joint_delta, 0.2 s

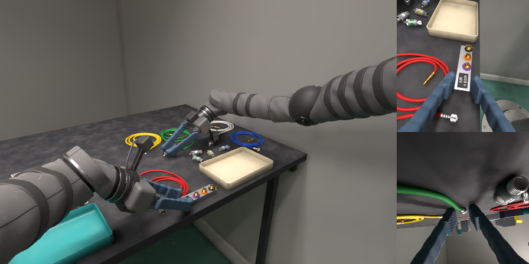R joints 49 39 -27 35 130 -93 116, 682 -400 19, 39 73 -56, -88 47 0, 22. L joints 71 5 -98 61 -60 59 -99, 499 -201 24, -30 -75 -59, -93 38 0, 27. Camera 233 183 396, 46 -80 -39, -86 -50 1

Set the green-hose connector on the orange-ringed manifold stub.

R505494498484495499493490 L501498499498499502500474
